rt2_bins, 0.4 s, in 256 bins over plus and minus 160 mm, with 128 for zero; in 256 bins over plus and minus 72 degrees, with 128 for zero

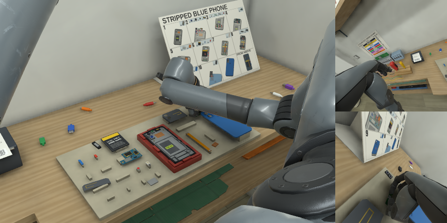R 450 -516 14, -7 3 -100, -38 -92 0, 3, tips 17 33 108, 25 60 109, 6 44 75, -13 40 66. L 517 194 447, 0 0 -100, -100 0 0, 96, tips 17 13 122, 29 -106 123, 6 -107 125, -18 -107 121. Base. Camera 125 413 662, 36 -76 -55, -90 -43 1

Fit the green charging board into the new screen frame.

0 128 128 128 128 128 128 255 128 131 128 128 124 128 128 128 128 128 128 128 128 128 128 128 128 128 0 128 128 128 128 128 128 128 128 128 128 128 128 128 128 128
